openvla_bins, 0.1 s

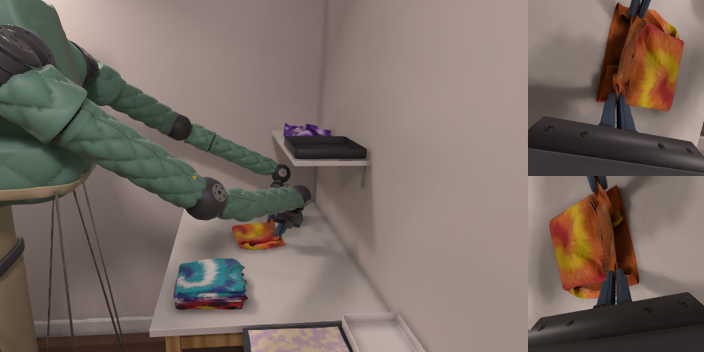R 59 234 1536, -36 75 55, 93 25 27, 4. L 31 190 1688, -22 96 -16, -93 -26 -27, 5. Base. Camera 1472, 2 -96 -27

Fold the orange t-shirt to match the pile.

125 121 125 127 128 127 14 125 120 125 128 128 128 15 128 128 128
